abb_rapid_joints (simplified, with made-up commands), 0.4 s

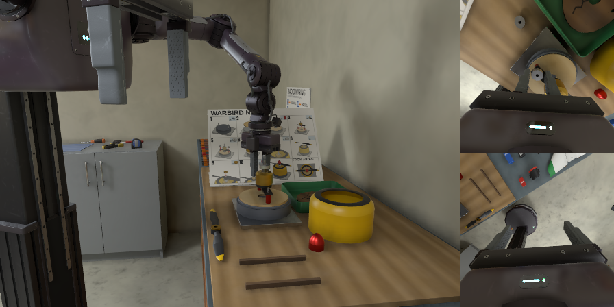R joints -22 134 25 119 -64 33 145, 421 -292 370, 0 0 -100, 0 -100 0, 110. L joints 95 63 -126 108 -59 -7 -166, 401 318 114, 0 0 -100, 89 -46 0, 30. Torso joints 903. Base. Camera 592 -578 374, -29 93 -21, 95 30 -1
T_ROB_R: MoveAbsJ [-22.2,134.4,25.4,119.0,-64.3,32.5,145.4], v10, fine, tool0;
T_ROB_R: g_MoveTo 110.0;
T_ROB_L: MoveAbsJ [95.4,63.4,-126.0,108.1,-59.3,-7.4,-165.6], v10, fine, tool0;
T_ROB_L: g_MoveTo 30.2;
Set_torso [902.5];
Set_base [0.0,0.0,0.0];

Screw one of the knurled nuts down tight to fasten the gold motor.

T_ROB_R: MoveAbsJ [-22.3,134.3,25.4,119.2,-64.1,32.3,145.5], v10, fine, tool0;
T_ROB_L: MoveAbsJ [91.9,64.2,-121.4,107.6,-61.4,-7.9,-128.9], v50, fine, tool0;
Set_torso [904.2];
